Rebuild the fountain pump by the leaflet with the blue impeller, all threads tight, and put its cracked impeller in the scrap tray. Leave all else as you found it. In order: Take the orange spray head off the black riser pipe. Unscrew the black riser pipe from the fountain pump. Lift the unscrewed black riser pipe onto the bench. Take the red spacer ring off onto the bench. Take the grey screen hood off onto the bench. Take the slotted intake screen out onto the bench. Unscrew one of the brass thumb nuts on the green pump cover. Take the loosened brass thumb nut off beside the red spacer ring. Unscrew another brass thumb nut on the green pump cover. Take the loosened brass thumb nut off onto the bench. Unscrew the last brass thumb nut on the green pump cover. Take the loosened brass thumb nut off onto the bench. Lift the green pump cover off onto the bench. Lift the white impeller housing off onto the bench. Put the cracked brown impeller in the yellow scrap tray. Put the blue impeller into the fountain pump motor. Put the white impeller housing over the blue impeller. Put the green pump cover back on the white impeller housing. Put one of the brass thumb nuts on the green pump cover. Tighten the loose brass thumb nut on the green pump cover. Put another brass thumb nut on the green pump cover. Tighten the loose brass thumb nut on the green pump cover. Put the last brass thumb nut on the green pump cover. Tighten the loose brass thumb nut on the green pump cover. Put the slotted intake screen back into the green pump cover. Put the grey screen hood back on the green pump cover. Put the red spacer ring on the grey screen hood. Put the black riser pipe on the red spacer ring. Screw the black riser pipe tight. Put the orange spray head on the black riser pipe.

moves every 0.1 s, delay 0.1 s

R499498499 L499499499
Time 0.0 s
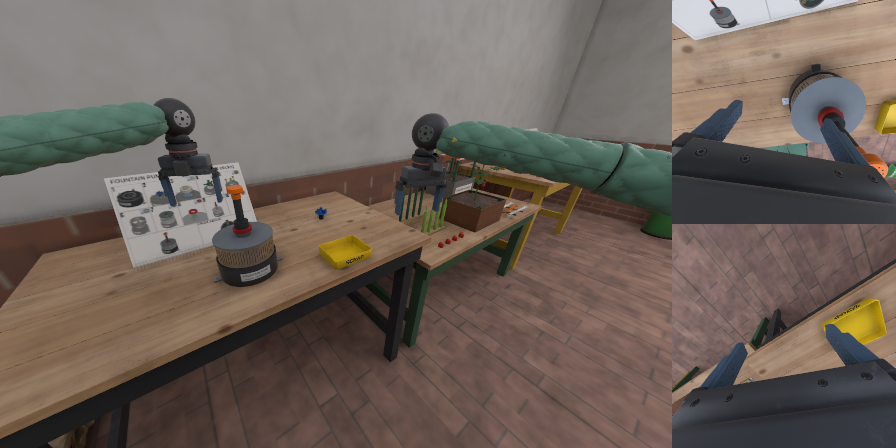C526 R561573415500600500402500478110e659537336 L403565411500600500598500522110e340527302

R499497499 L499497499
R500492499e496495505 L499492498e504497506
R500486498e496488505 L500486498e503490506
R499480498e496482505 L500480498e503484506
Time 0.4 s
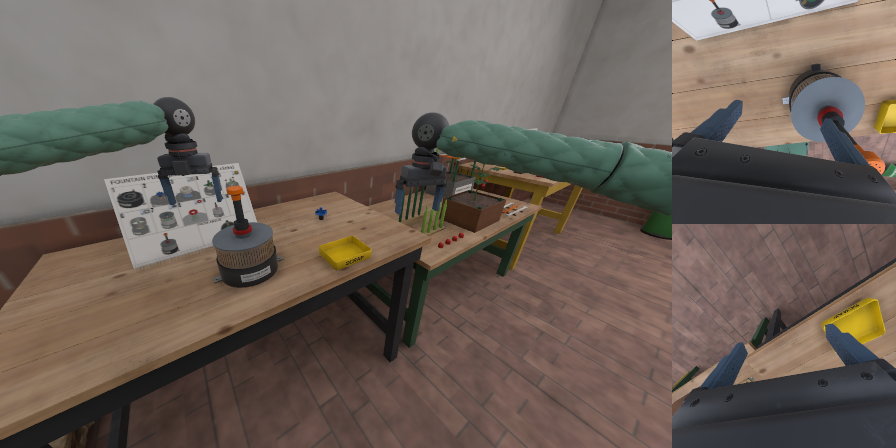C526 R561573414500600500402500478110e658538336 L403565411500600500598500522110e340528302

R499476498e495478505 L499477498e504481506
R499471499e494478506 L499473499e505480506
R499473499e494479506 L499473499e505481507
R499476499e495479506 L499476499e504482507
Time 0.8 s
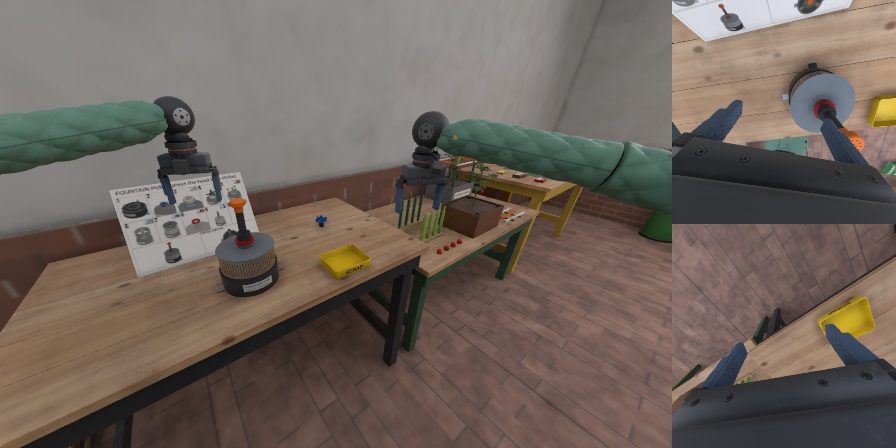C526 R561572414500600500402500478110e658536336 L403564411500600500598500522110e340527302

R500476499e495479505 L499477499e504481506
R500478499e495480505 L499478499e504482506
R499478498e495481505 L499479498e504483506
R499479498e495482506 L499480498e504484506
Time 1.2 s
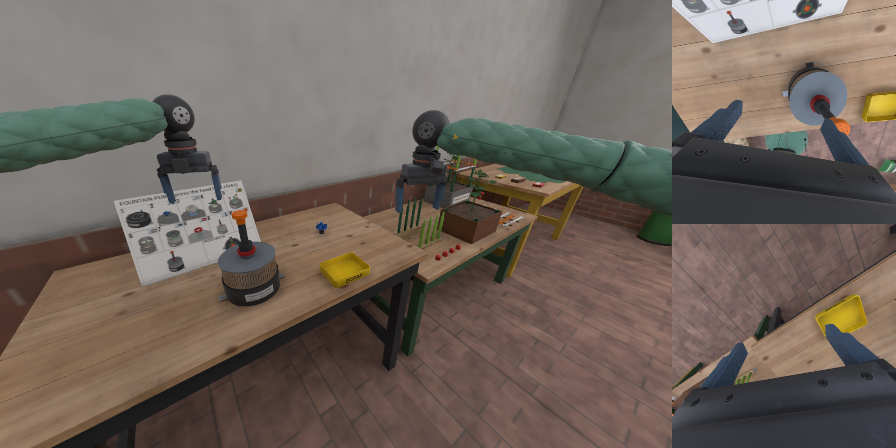C526 R561572414500600500402500478110e658537336 L403563411500600500598500522110e341527302

R499479499e495482506 L499479499e504485507
R499480499e495481506 L500480499e504484507
R499478499e495479505 L500479498e504482506
R500477498e495480505 L499478498e504483506
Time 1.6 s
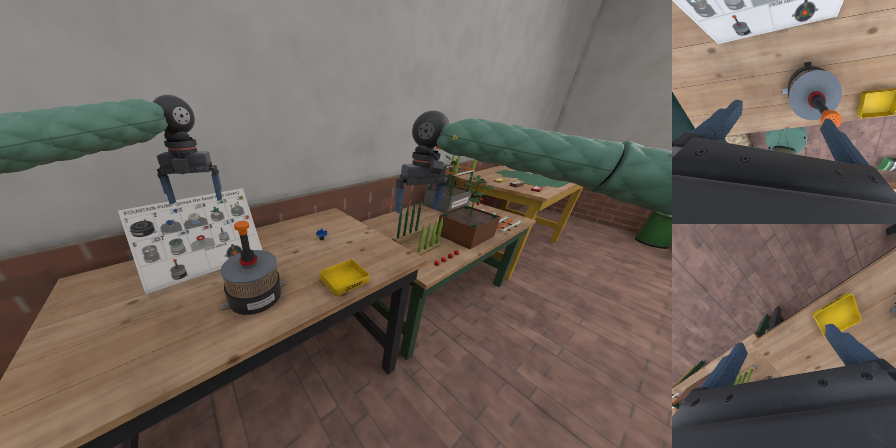C526 R561572414500600500402500478110e658538336 L403564411500600500598500522110e341528302

R499479498e495482506 L499479498e504484507
R499479498e495481506 L499480499e504483507
R499480499e495480506 L499481499e504483507
R499484499e495482506 L499485499e504485506
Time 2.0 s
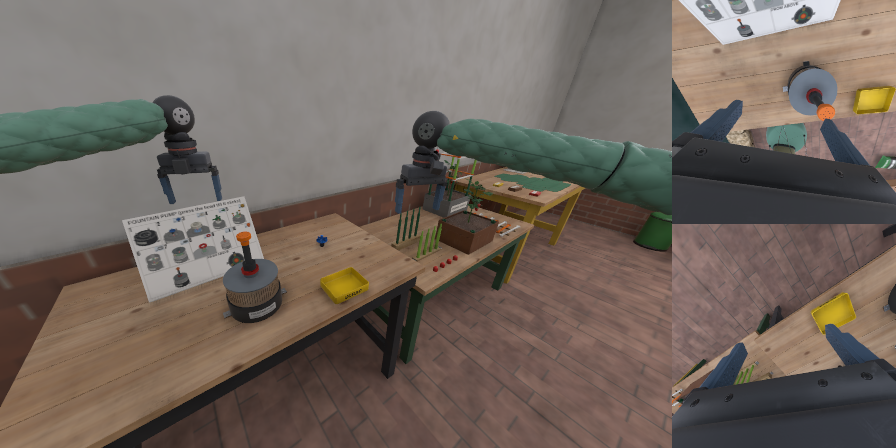C526 R561572414500600500402500478110e659537336 L403564411500600500598500522110e340527301

R499491499e495490506 L499491498e504493507
hold
hold
hold
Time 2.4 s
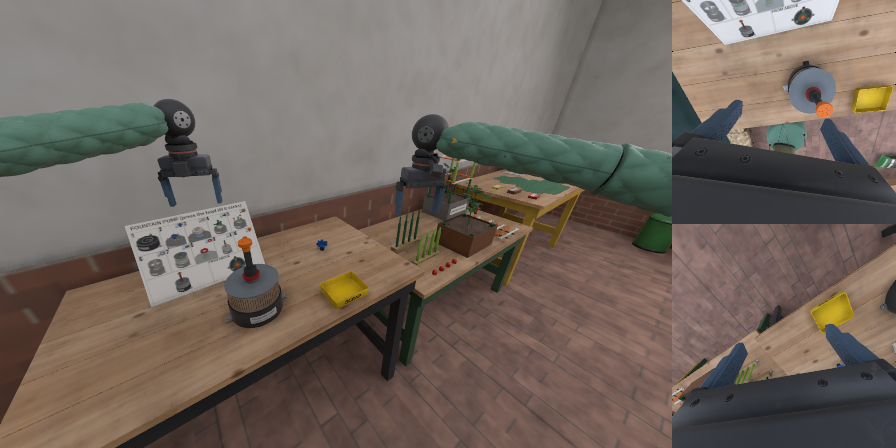C526 R561574414500600500402500478110e659537336 L403565411500600500598500522110e340527301

R499497498
hold
R493498495500503500500
R480501489500508500500
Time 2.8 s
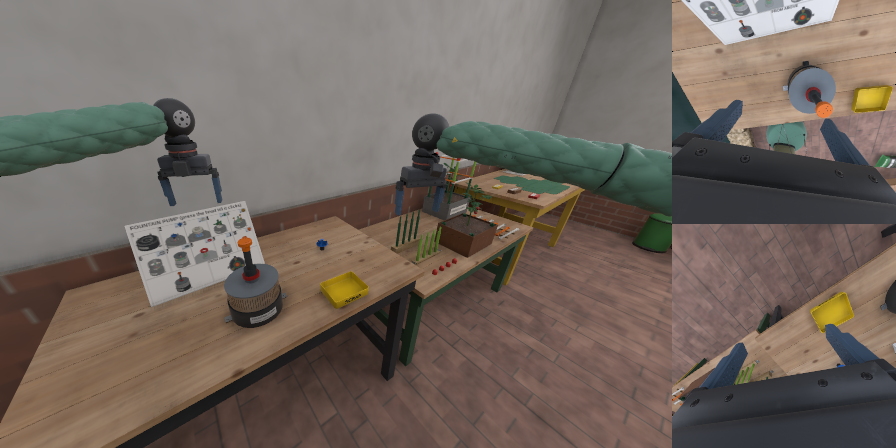C526 R561573414500600500402500478110e659537335 L403565411500600500598500522110e340527301

R467503484500516500500
R457504480500528500500e478492520 L499499499
R452504477500535500500e475488521
R452504476500538500500e474488521
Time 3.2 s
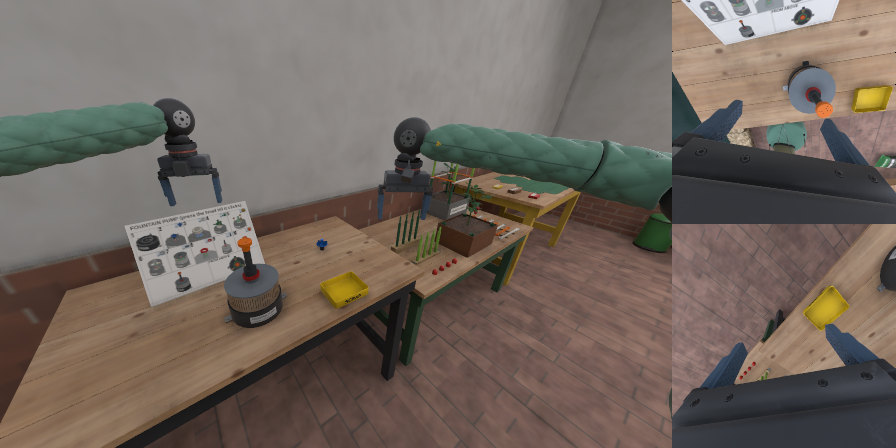C526 R545576407500600500401500511110e654535340 L403565411500600500598500522110e340527301

R453505477500538500500e471488522
R454504477500538500500
R454504477500538500500
R453505477500538501500e465487522
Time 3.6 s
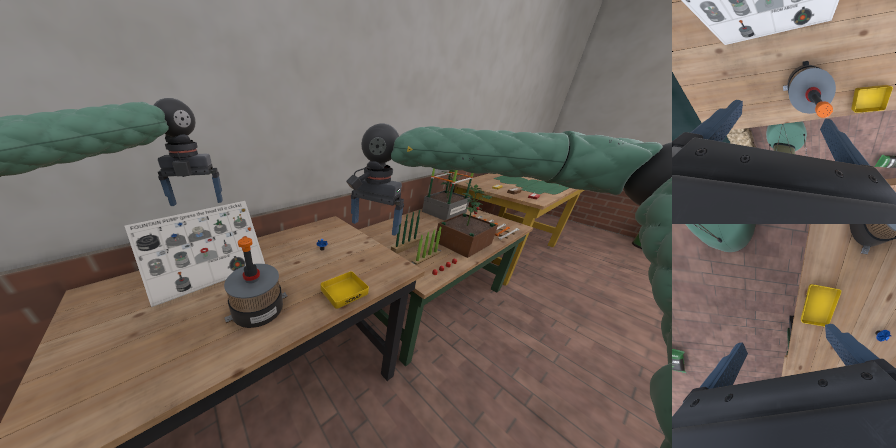C526 R528578399501600500419501558110e643528348 L403565411500600500598500522110e340527301

R453505477500537501500e463486521
R455504478500535500500e462489521
R459505480500529500500e463490519
R470503485500515501500
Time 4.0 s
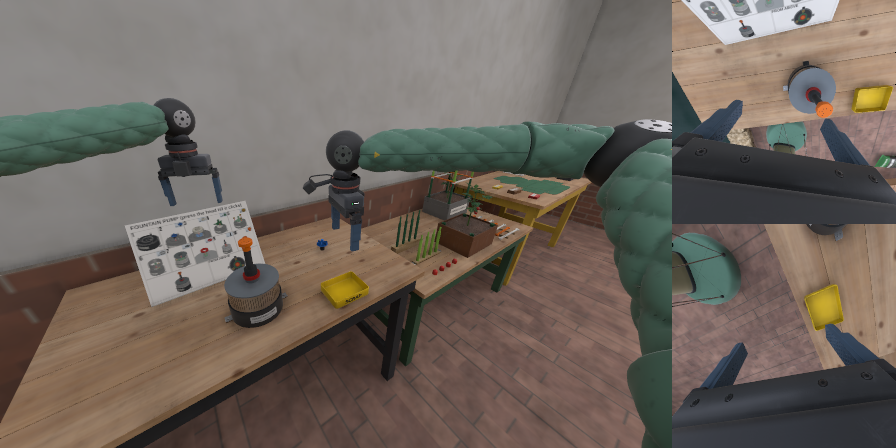C526 R505581388501600500468501595110e629522356 L403565411500600500598500522110e341527301

R482501490500505501500
R492499495
R499498498
hold
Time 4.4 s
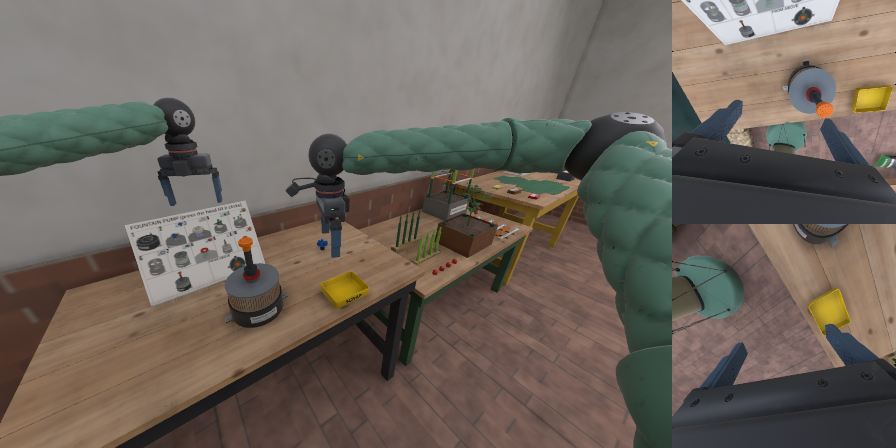C526 R498582385500600500476500597110e622519359 L403565411500600500598500522110e341527301

hold
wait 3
R501498498
R501497498
hold
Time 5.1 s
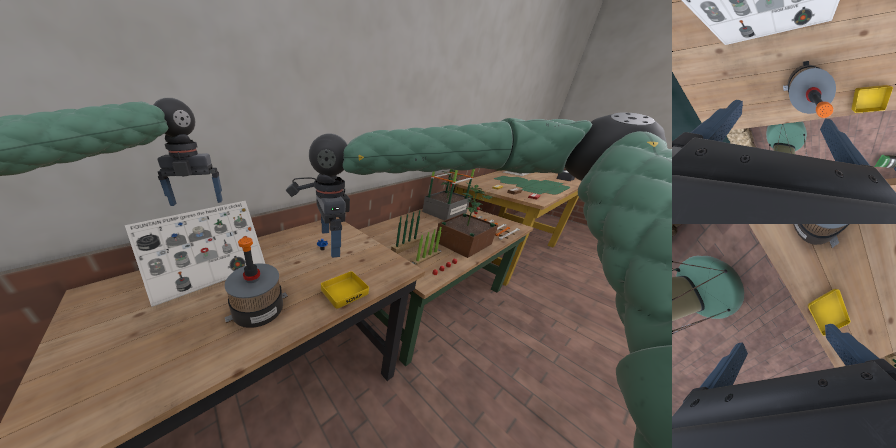C526 R498582385500600500476500597110e622519359 L403565411500600500598500522110e341527301

hold
hold
B501500501
B504499505
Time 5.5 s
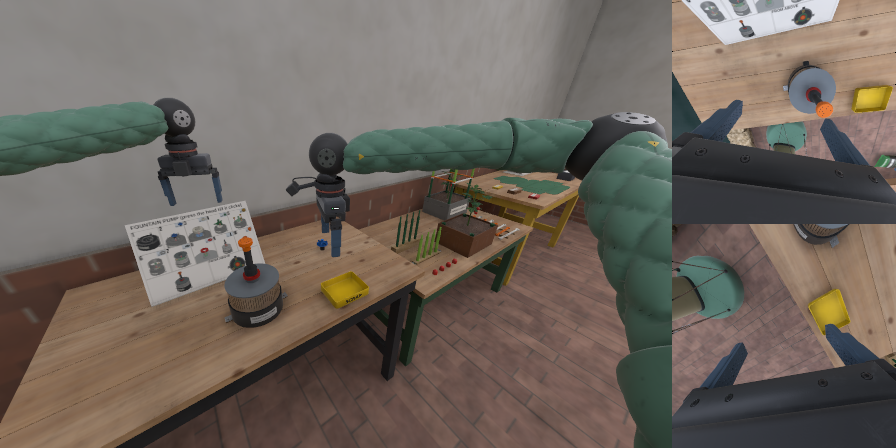C526 R498582384500600500476500597110e622519359 L403565411500600500598500522110e341527301

B507497511
B512496517
B516495521
B519494527
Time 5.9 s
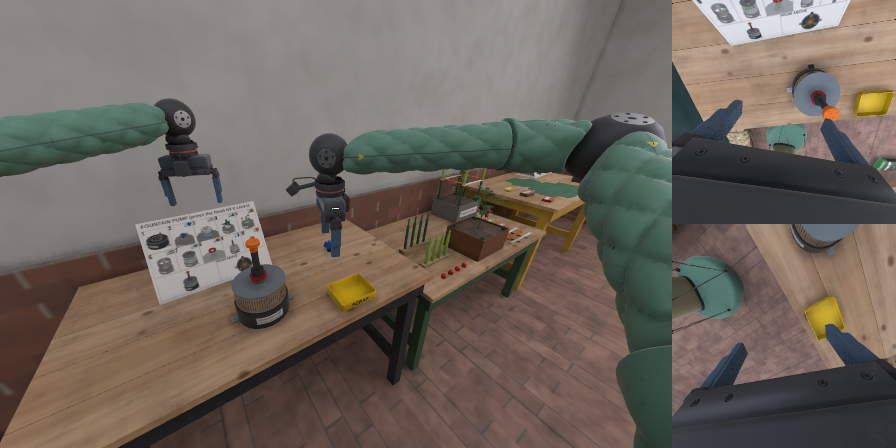C526 R498582385500600500476500597110e622519358 L403565411500600500598500522110e341527303

B522493531
B525493534
B527492537
B528492540
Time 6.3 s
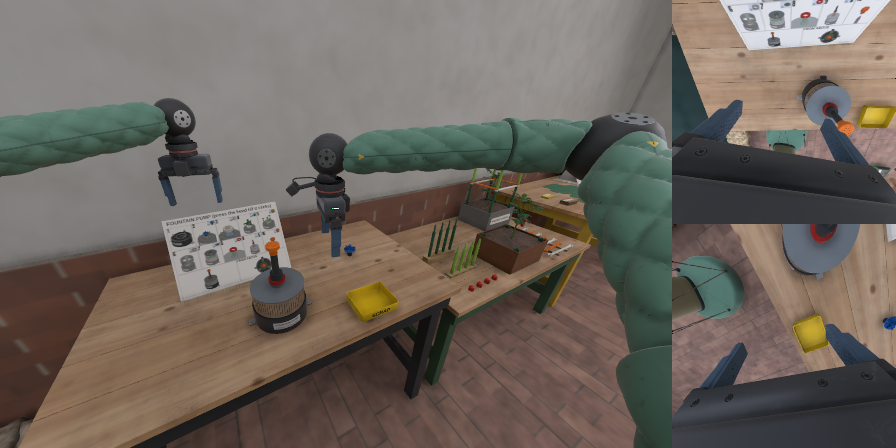C526 R498582385500600500476500597110e623519356 L403565411500600500598500522110e342527302

B528492540
B528492538
B527492538
B526492536
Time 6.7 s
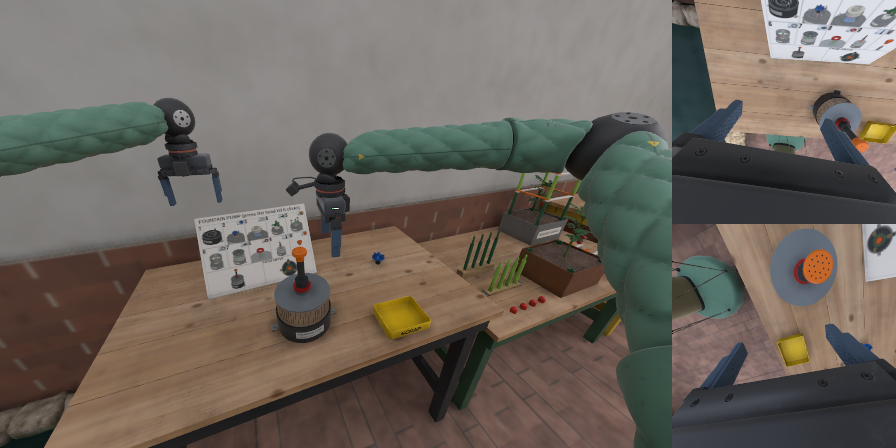C526 R498582384500600499476501597110e624519355 L403565411500600500598500522110e342527302

B524493532
B520494528
B517495524
B513496518
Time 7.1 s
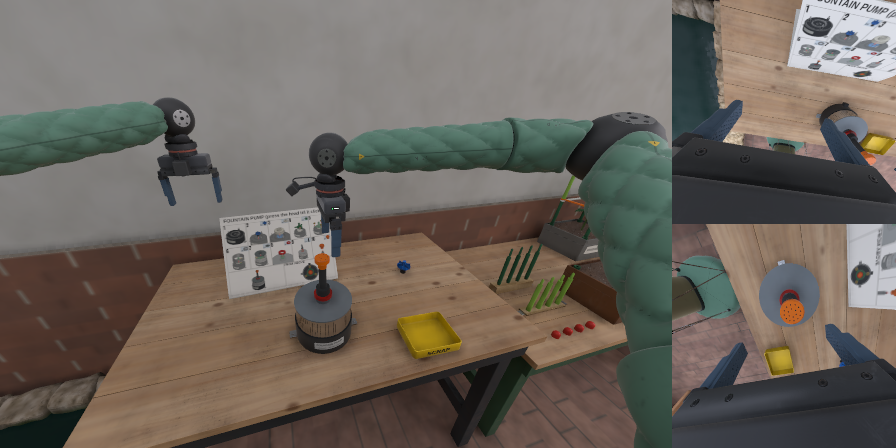C526 R498582384500600499476501597110e623519356 L403565410500600500598500522110e341527301

B509497512
B504498507
hold
hold
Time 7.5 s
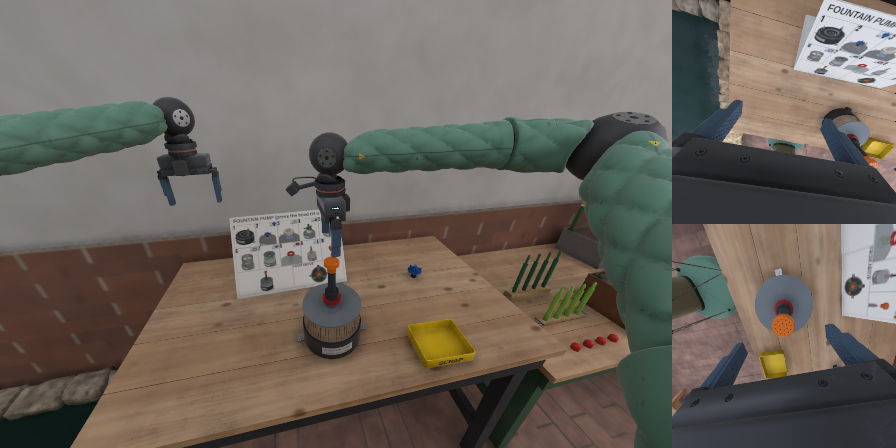C526 R498582384500600499476501597110e622519358 L403565410500600500598500522110e341527300

hold
hold
L499500497
R501501500 L494501484
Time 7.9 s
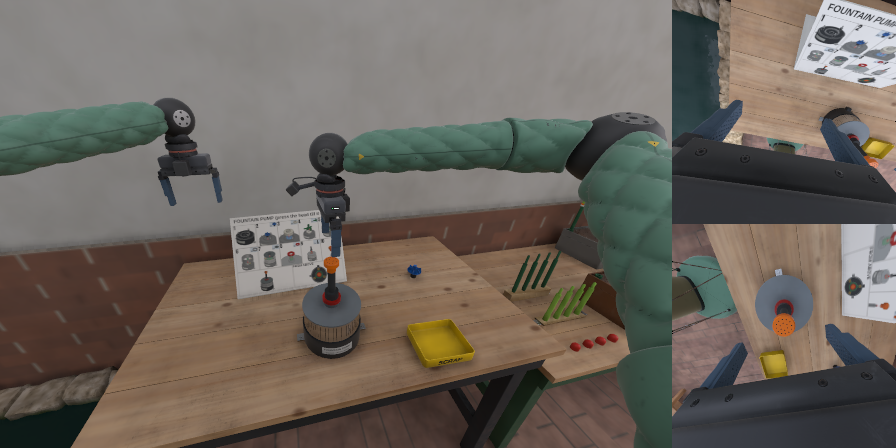C526 R498582384500600500476500597110e622519359 L403565411500600500598500522110e341527301

R502502500 L487501469
R501500499 L481502458
R500499499 L478504451e475509466
L477505450e475509463
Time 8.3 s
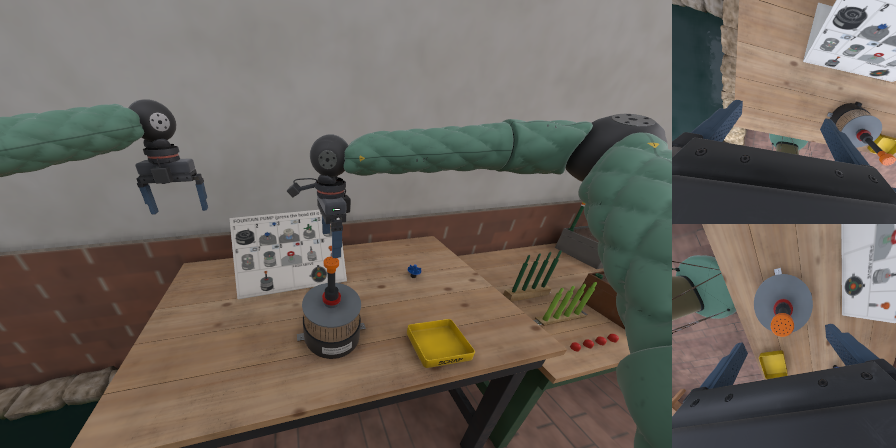C526 R498583385500600500476500597110e622520359 L397567396500600500598500522110e333529291

L478504451e477511463
L479505451e479512463
L479505451e480513461
L479504451e482512460
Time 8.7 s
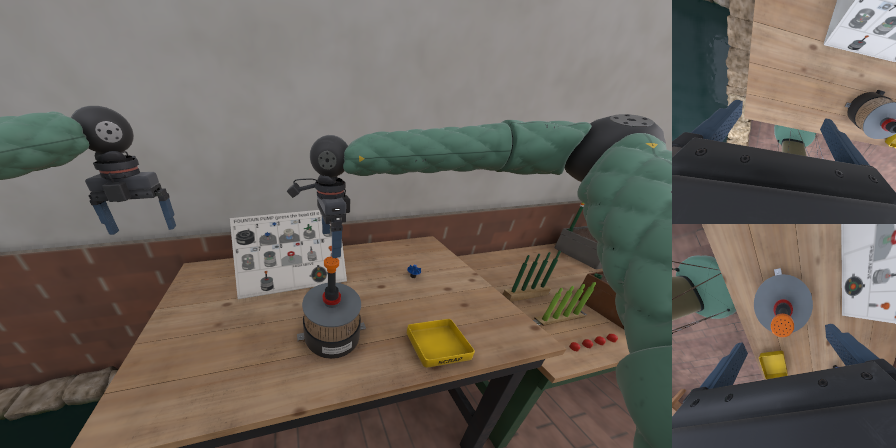C526 R498583385500600500476500597110e622520359 L387570375500600501598500522110e321534272

L479504450
L479504449
L478504450
L478504451
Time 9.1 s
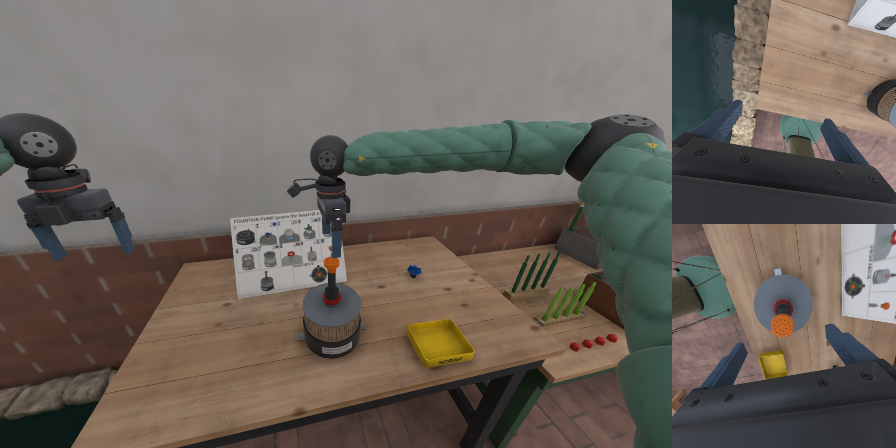C526 R498583385500600500476500597110e622520360 L377572354500600501598500522110e313540250

L479505451
L479505451
L479504451
L479504450
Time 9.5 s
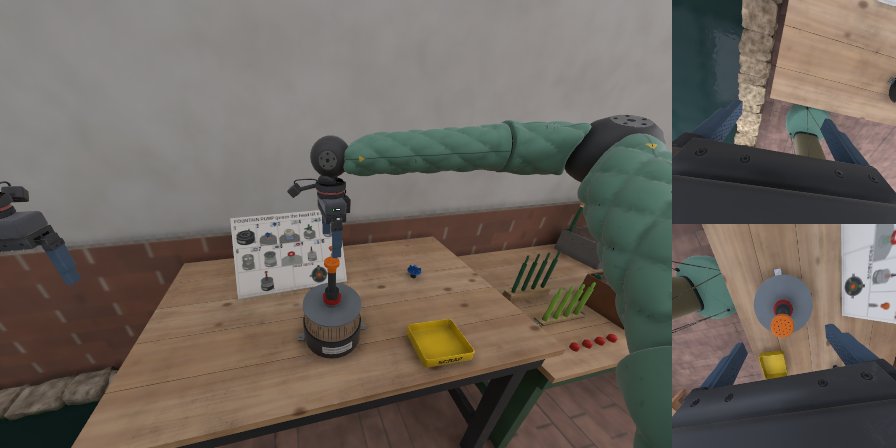C526 R499583386500600500476500597110e622520360 L369575335500600500598500522110e309549228

L479505451
L478505451
L479504451
L479504450
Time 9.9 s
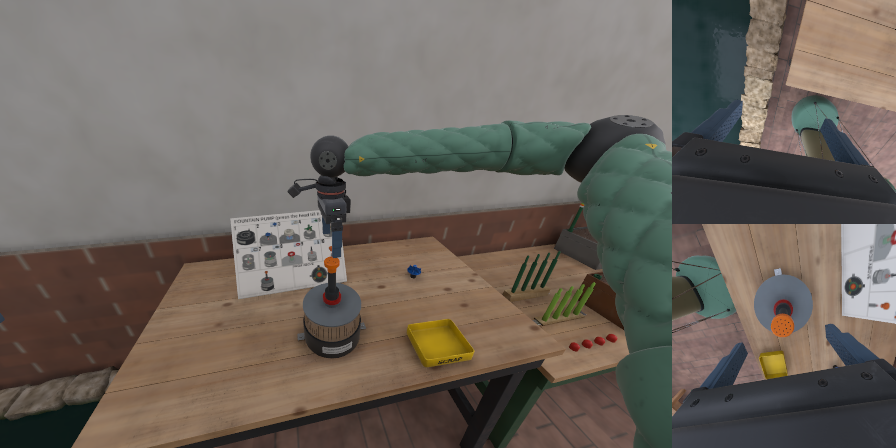C526 R499583386500600500476500597110e623520360 L358578311500600500598500522110e309559204

L479504451e511525451
L479505452e513528453
L480504455
L485503463
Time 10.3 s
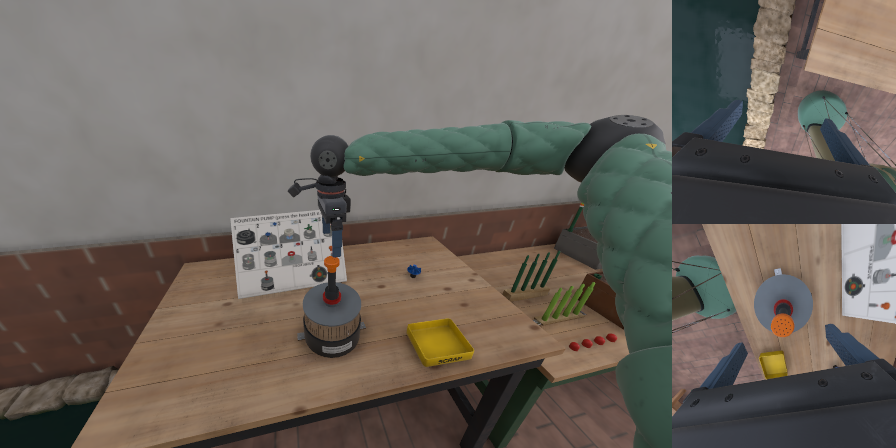C526 R499583386500600500476500597110e623521361 L348581290500600501598500522110e314571180

L490502473e510506474
L495500486e505498486
R502499500
hold
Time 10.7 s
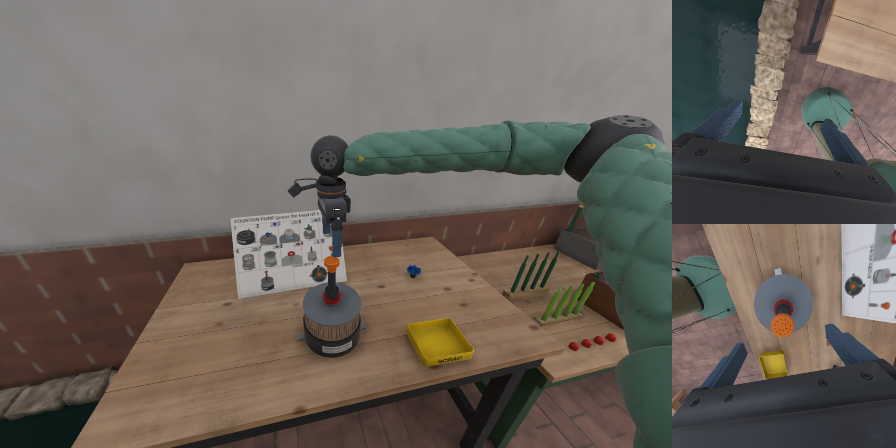C526 R499583387500600500476500597110e622521361 L344582281500600500598500522110e319576167

hold
hold
hold
L502497498
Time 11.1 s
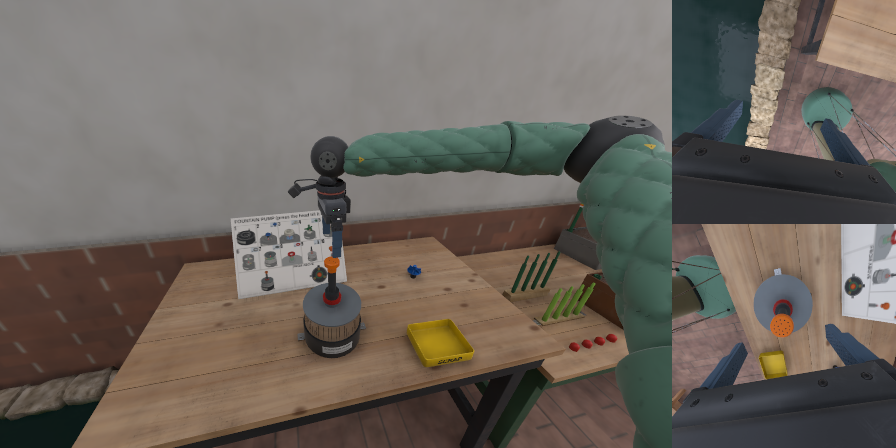C526 R499583387500600500476500597110e622520361 L344582281500600500598500522110e320575167

L502496498
hold
L502498499
hold
hold
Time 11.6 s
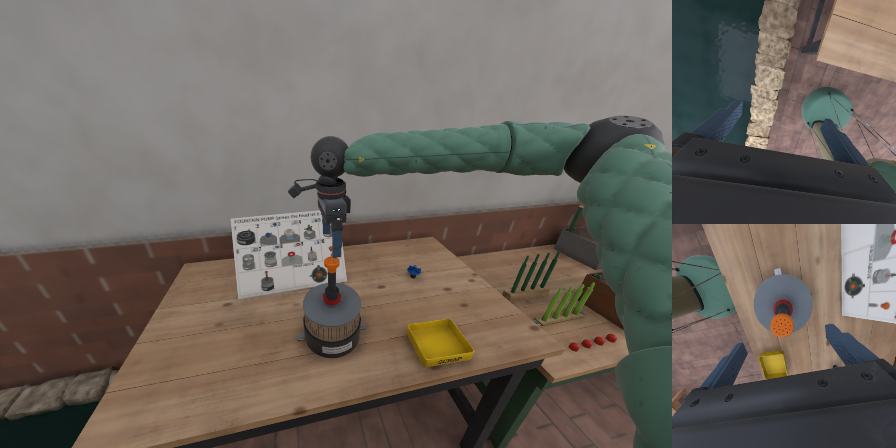C526 R499583387500600500476500597110e622520361 L344582280500600500598500522110e320575167

R503510497500500500460
R503524495500500500460
R503533496500500500460
R502534499e497514507
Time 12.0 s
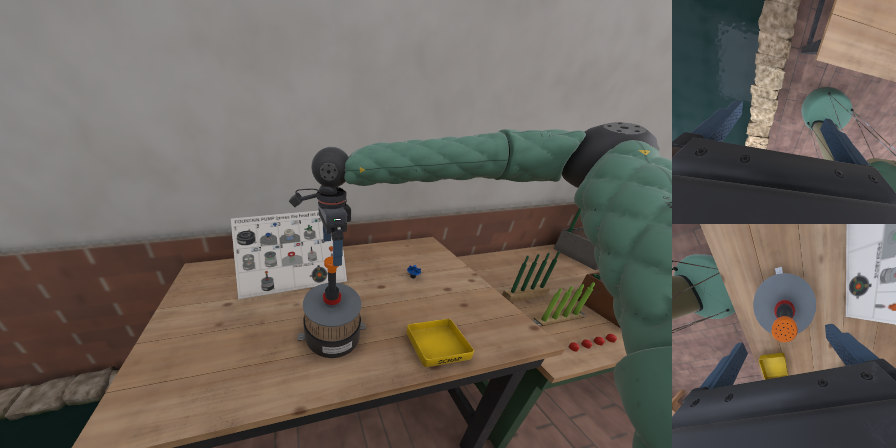C526 R499590386500600500476500597100e623523362 L344582280500600500598500522110e320575167

R501529499500500500476e495512507
R501521498e495510506
R501511499
R501503499
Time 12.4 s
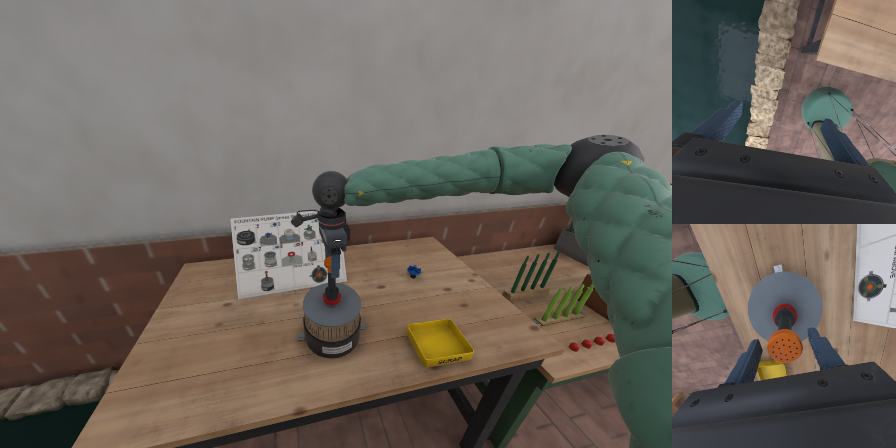C526 R499602385500600499476501597065e622528363 L344582280500600500598500522110e320575167

R502500499
hold
hold
hold
hold
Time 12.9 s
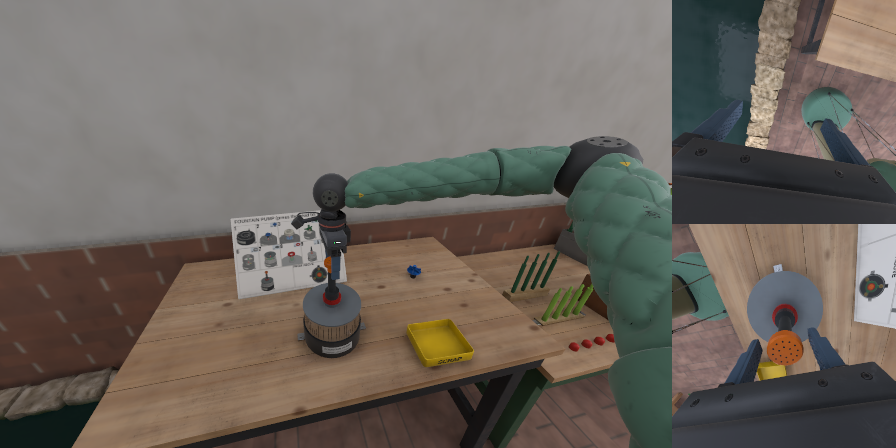C526 R499603385500600499476501597065e622529364 L344582280500600500598500522110e320575167

hold
R501499500
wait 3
R501498499500500501460
R501498499500500501460
